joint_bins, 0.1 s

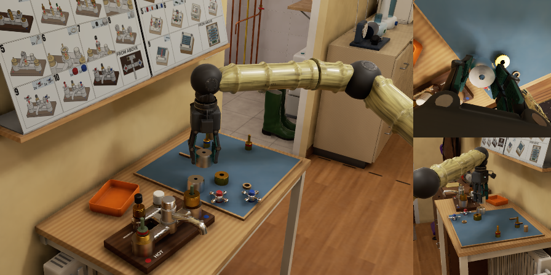R joints 117 47 70 82 108 92 -77, 837 -342 116, 0 1 -100, -94 -35 0, 49. Torso joints 462. Base. Camera 577 797 781, 19 -87 -46, -97 -23 3

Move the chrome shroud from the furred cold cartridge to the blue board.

126 132 126 126 126 126 121 91 128 128 128 128
